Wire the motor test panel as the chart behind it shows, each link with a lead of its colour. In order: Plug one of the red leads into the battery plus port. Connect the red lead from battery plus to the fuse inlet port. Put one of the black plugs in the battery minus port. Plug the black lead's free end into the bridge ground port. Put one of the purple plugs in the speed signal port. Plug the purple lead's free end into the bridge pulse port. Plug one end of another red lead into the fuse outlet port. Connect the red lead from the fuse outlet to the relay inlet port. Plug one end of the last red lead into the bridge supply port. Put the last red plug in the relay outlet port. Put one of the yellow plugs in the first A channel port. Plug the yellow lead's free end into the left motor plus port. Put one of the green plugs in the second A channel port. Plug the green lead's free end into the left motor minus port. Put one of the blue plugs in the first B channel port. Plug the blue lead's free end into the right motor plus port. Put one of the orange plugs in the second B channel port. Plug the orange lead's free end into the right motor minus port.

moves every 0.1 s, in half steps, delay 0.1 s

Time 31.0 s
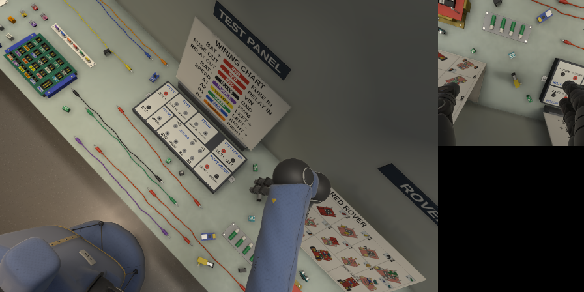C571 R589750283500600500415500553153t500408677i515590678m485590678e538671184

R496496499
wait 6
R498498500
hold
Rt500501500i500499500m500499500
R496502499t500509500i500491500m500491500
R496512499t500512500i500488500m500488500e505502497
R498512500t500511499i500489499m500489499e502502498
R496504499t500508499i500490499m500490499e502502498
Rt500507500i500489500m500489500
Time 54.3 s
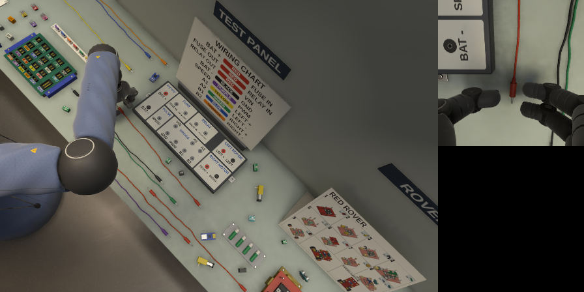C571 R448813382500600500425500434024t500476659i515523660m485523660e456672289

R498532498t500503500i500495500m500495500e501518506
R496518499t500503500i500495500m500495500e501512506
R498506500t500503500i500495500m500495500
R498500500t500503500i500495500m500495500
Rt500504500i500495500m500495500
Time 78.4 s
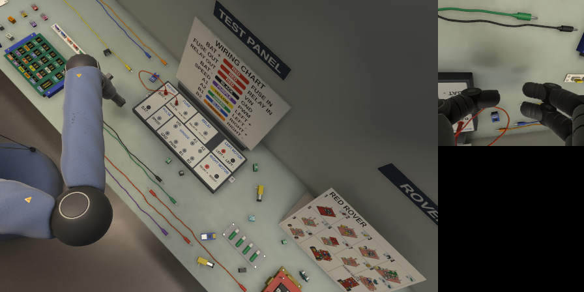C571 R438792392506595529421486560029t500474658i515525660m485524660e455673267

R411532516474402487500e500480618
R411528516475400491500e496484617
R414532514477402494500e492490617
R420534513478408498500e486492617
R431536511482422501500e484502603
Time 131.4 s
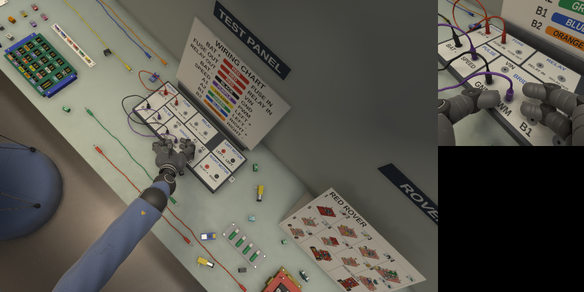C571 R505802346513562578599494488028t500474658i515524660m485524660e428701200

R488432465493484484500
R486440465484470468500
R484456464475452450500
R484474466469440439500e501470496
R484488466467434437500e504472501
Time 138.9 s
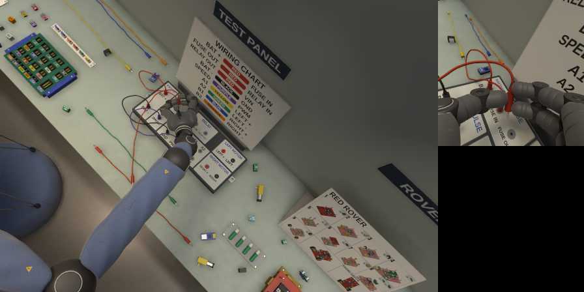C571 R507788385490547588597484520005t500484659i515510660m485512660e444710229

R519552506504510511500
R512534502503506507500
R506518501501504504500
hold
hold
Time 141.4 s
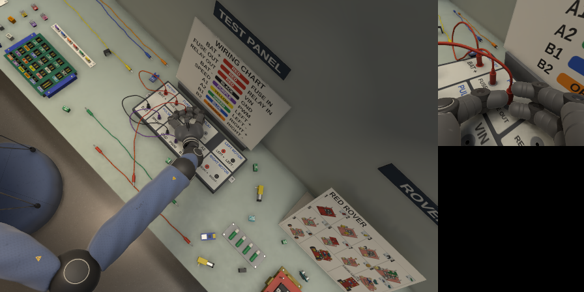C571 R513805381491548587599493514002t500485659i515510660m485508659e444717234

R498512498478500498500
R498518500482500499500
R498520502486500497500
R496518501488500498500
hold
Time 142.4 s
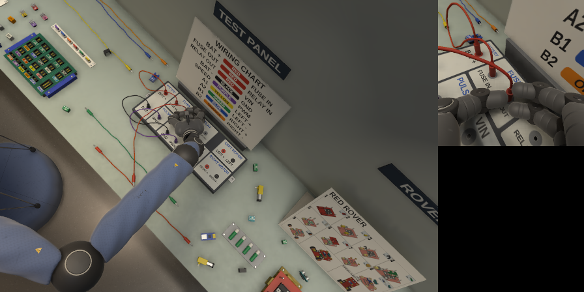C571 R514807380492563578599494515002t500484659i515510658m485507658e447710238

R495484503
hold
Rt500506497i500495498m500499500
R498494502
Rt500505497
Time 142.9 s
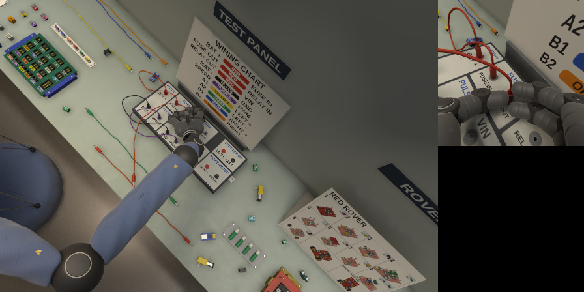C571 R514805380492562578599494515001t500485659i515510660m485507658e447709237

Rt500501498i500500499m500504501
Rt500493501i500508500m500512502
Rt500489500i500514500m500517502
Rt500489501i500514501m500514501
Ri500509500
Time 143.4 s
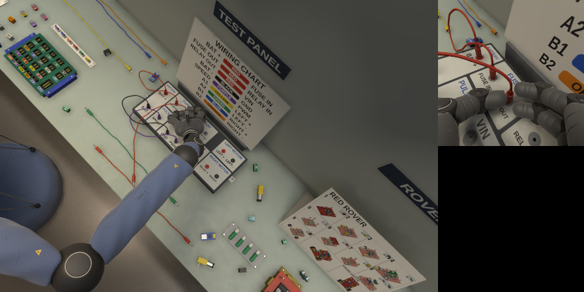C571 R514805380492562578599494515014t500480659i515516660m485516660e447709237

Rt500498500
Ri500501500
Rt500500499
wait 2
R499492496
R498484489
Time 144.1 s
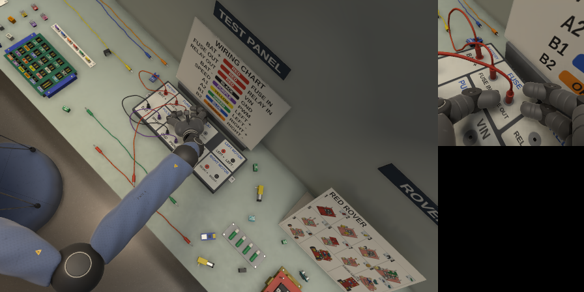C571 R514805380492562578599494515028t500474658i515525660m485524660e447709237

R499468482
R497450473
R491434462496500499500
R479428451490500500500e488454459
R458440435478502500500e483442452
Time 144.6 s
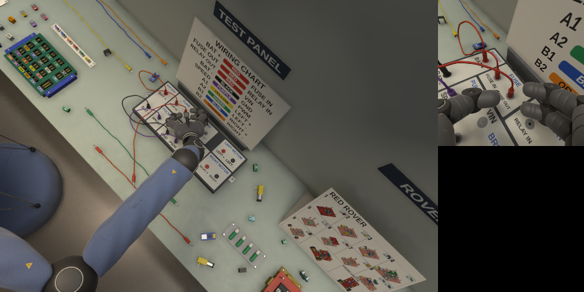C571 R513794373493563577599494515028t500474658i515525660m485524660e445705230

R436462420465504501500e482440454
R420482409457504500500e484446458
R413494404453502501500
R411506401453504501500
R411518403451504501500
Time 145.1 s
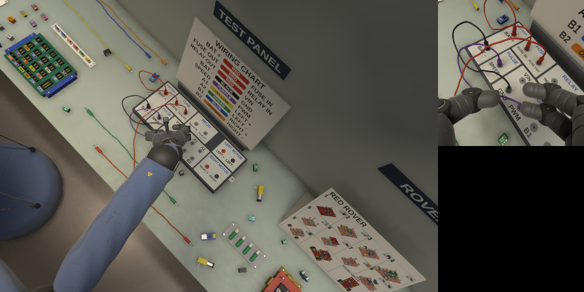C571 R494788349496585552599498512028t500474658i515525660m485524660e439690216

R414532406453504499500
R419546411453504499500
R423556414457504500500
R429558423462504499500
R441556436468504498500
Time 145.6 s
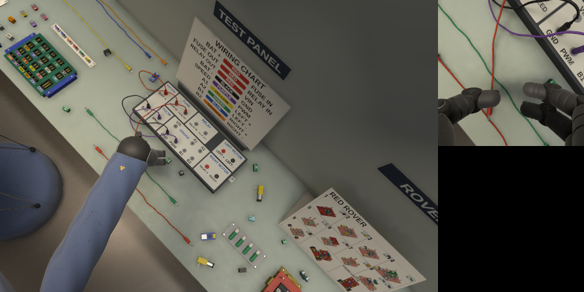C571 R473800324499599517600500507028t500474658i515525660m485524660e437688212

R454548452474502499500
R469536470482502501500e516490523
R481522484490502500500
R491506494494500499500
hold
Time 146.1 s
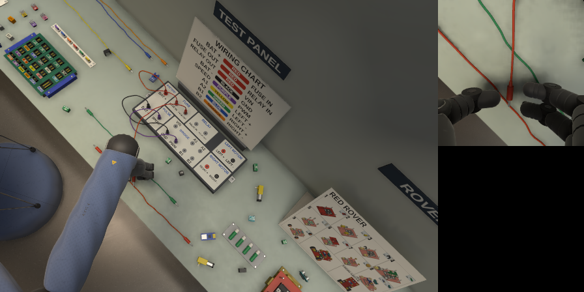C571 R465810314501600500600499505028t500474658i515525660m485524660e439688215

R498498500
hold
R498500500t500504500i500496500m500495500
R498516500500502500500t500505500i500495500
R500534500500504500500i500495500m500495500
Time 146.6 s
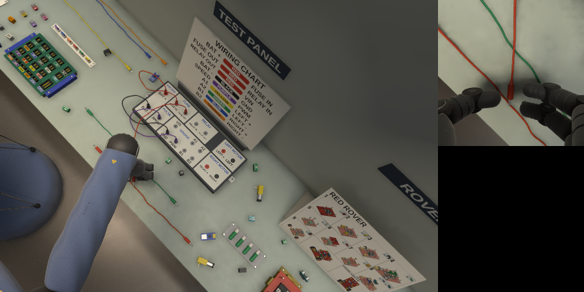C571 R465811313500600500600500505025t500476658i515523660m485522660e439688216

R500538500t500503500i500495500m500495500
R500532500500502500500t500502500i500495500m500495500
R498518500t500503500i500495500m500495500
R496508499t500503500i500495500m500495500
Rt500504500i500495500m500495500
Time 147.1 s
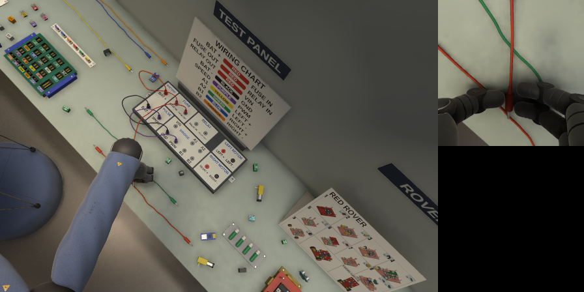C571 R465819313500600499600500503013t500481658i515516660m485515660e440692217

Rt500504500i500495500m500495500
Rt500504500i500495500m500495500
Rt500499500i500495500m500500499
Rt500501499i500499499m500498499
R498500502t500504498i500498498m500497498
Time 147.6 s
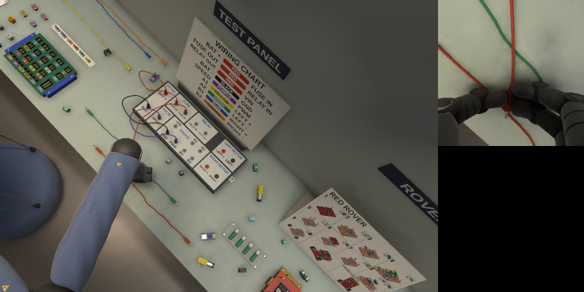C571 R465819313500600500600500503006t500482659i515510660m485511660e440692217

Rt500506498i500497498m500495498
Rt500506498m500495498
Ri500496498
R498492502
R500484502
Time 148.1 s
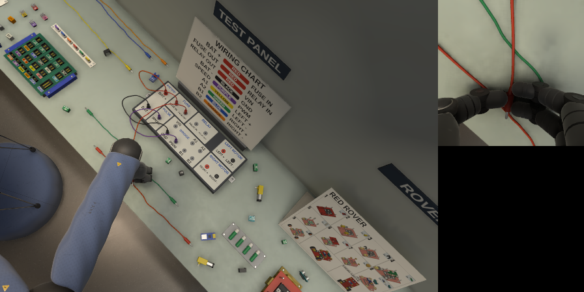C571 R465819313500600500600500503004t500484658i515510660m485511660e440692217

R509470506504500499500t500504499i500497499m500496499
R522456510511502498500e486484475
R553444520521504496500e480484466
R583436532532506492500e476490455
R602432542538506491500e471500458
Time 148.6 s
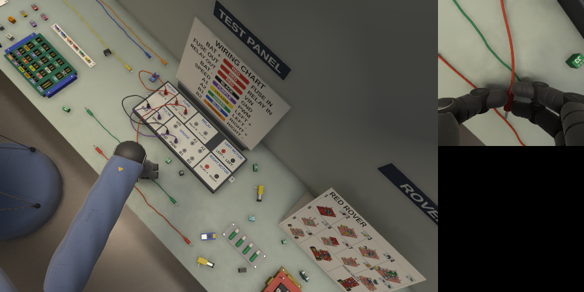C571 R474809317502599511600498501004t500484659i515510660m485510661e437689213

R612432544543508490500e475504459
R615430547545508490500t500505497i500496498m500496497e480504468
R613430546547508491500e481508474
R605438559549508491500t500506497m500495498e492518486
R592450573549508491500e500522500
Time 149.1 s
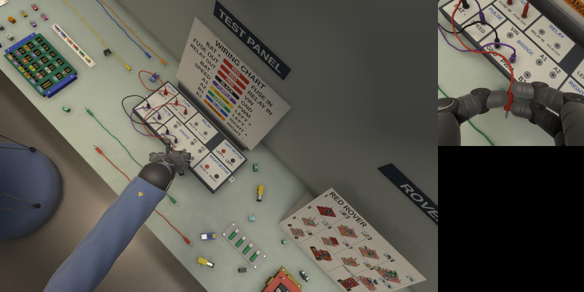C571 R507790332512586550599492491003t500485659i515510660m485510660e432689205

R573468597549506491500
R555484618549506491500
R543498628549506491500
R537504625548506493500e523566549
R527520603542506496500e521568551
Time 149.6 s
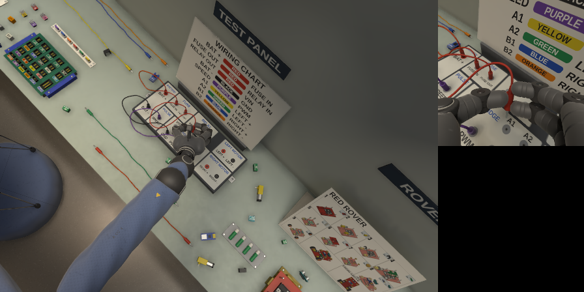C571 R522786360519561577598492483003t500485659i515510660m485510661e436698212

R518536577531504496500e517566548
R509550547521504496500e511560539
R503558525
R500548512507502497500
R498532508
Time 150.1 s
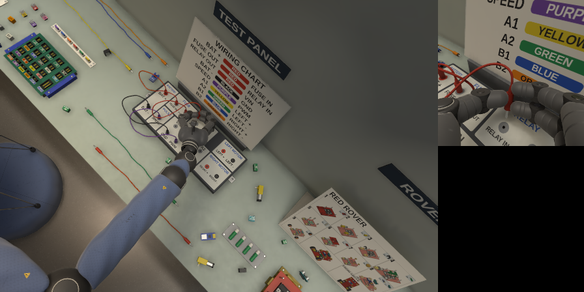C571 R527798375522544587598493479003t500485659i515510660m485510661e441712223

R497514506
hold
hold
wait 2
R495500495
R494504491500500498500
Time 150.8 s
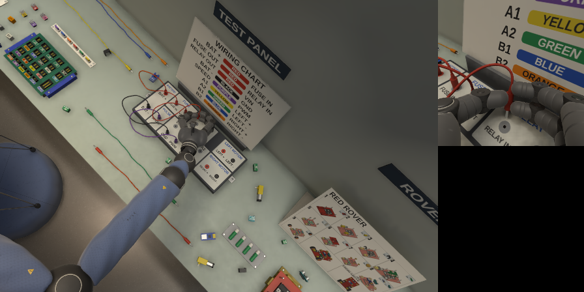C571 R527801376522543588597493479003t500485659i515510660m485510661e441715225

R492506488501498496500
R492504490
R495506495
R498508500
R498506502
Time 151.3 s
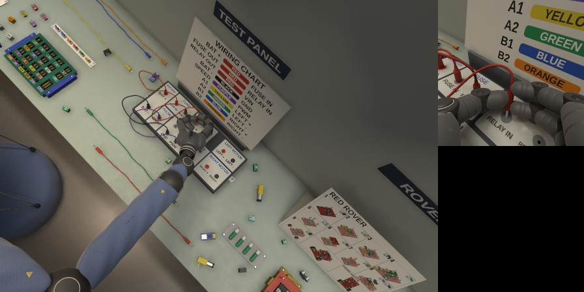C571 R526803373522542588598492480003t500485659i515510660m485510661e440716223

R496502499
R495500493
R494500491
R494500487
R494500487498500500500i500496498m500494496
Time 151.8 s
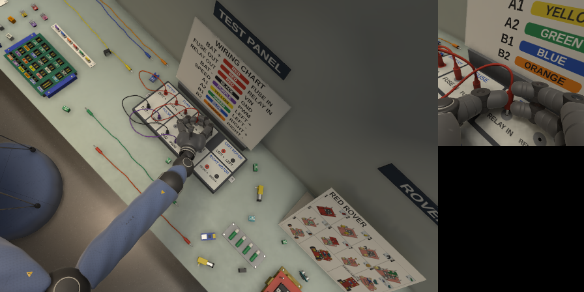C571 R526804372522542588598492480003t500485659i515509660m485510661e439717223

R494500487
R494502487494500501500
R496504487489500502500e507484505
R498508491483500503500
R497510493478500506500
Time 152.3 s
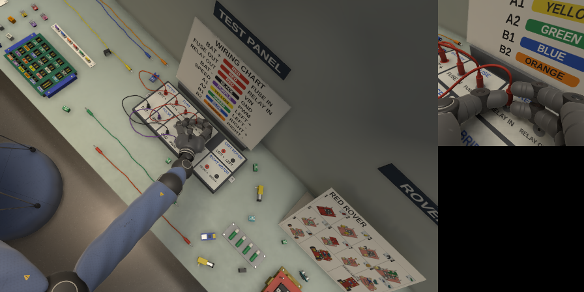C571 R525805370522545586598491480003t500484660i515509660m485509660e439714221

R499508496477500506500
R499514496479500504500
R498520498483500505500
R498524498485500503500
R498520502487500502500
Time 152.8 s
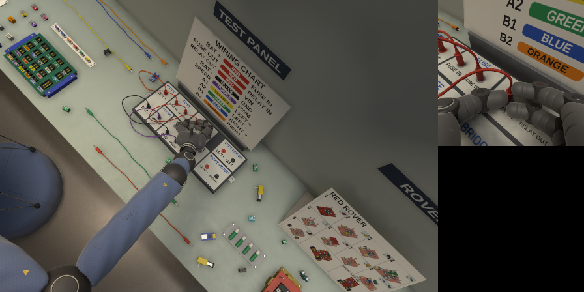C571 R525807369519560578598492481000t500484660i515510659m485505658e442709225

hold
R496516497
R496508497500500500500
R496498497504500499500
R496492499
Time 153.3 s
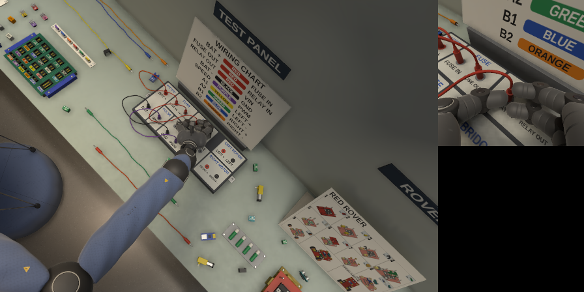C571 R525807369519562576598493482000t500484660i515510658m485505658e443708226

R496488499
R496486501
R497488504
hold
Ri500494498m500499501
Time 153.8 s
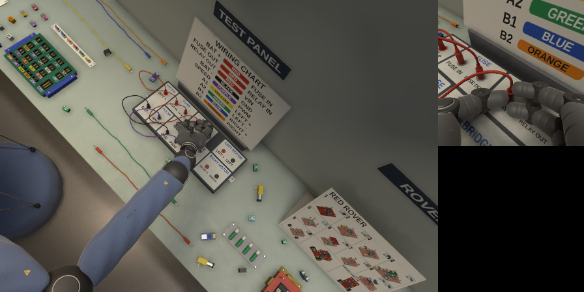C571 R525806368519562576598493482000t500485660i515510660m485505658e442708225

R498496500t500506496
hold
hold
R498496502i500493497
R498496500t500507496
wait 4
R498494502t500505497i500496498m500502500
R499492504t500498499i500504499m500510501
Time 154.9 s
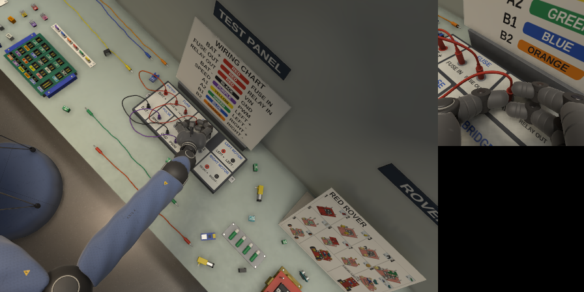C571 R525806368519562576598492482000t500485660i515510661m485504658e442708225

Rt500491499i500512499m500518502
Rt500489500i500514500m500518502
R496496501i500512500m500513501
Rt500496500i500506500
hold
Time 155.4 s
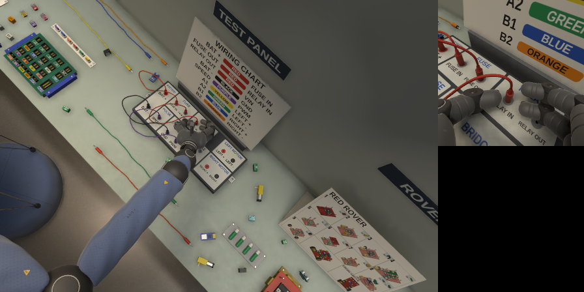C571 R525805369519562576598492482026t500475659i515524660m485523660e442708225

hold
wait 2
R496494497
R495488493
R495474485
R492456478
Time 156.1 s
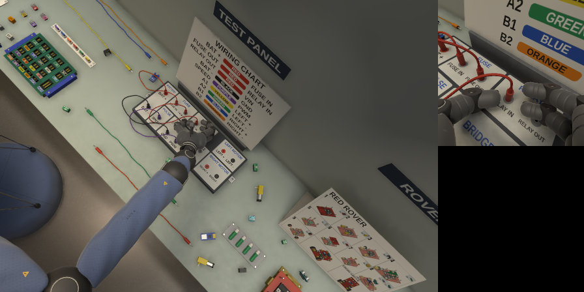C571 R525804367519562576598492482028t500474659i515525660m485525660e442707224

R485438473497496495500
R475426471492488486500e486458465
R461436472483474472500
R443454477472456456500
R428474482466440443500
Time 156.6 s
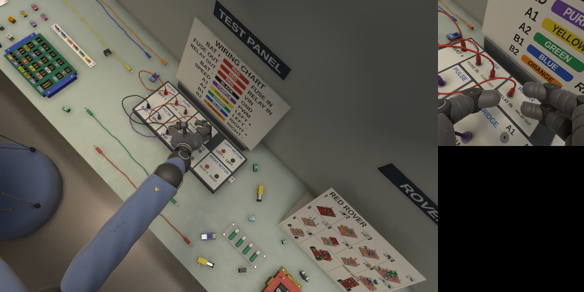C571 R518789360519565573597476496028t500474659i515525660m485525660e438698214

R422488483461430438500
R420496481461426440500e501460496
R420498483460422441500
R418498484462420444500
R416500484461416448500
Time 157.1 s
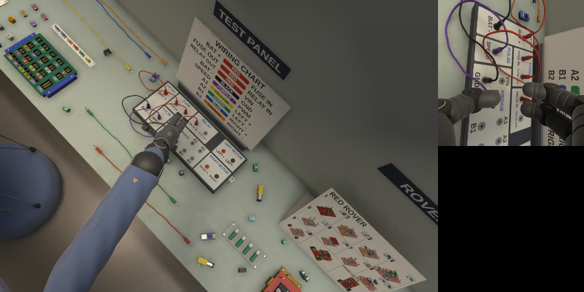C571 R498788354515579560551442563028t500474659i515525660m485525660e436688210

R418500482462414452500e508466514
R420502483464412454500
R420508483463410458500
R418516482465408461500e515476529
R418520484466406465500e516474532
